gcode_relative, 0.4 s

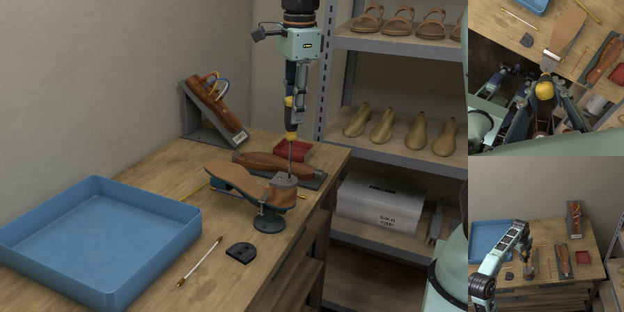R 433 -169 318, 0 0 -100, 68 -73 0, 31. Base. Camera 127 677 657, 42 -79 -45, -88 -47 0

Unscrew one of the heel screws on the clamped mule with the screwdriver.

G91 G1 X-0.1 Y-0.3 Z-0.2 A0.1 B0.1 C-26.4 S21.3
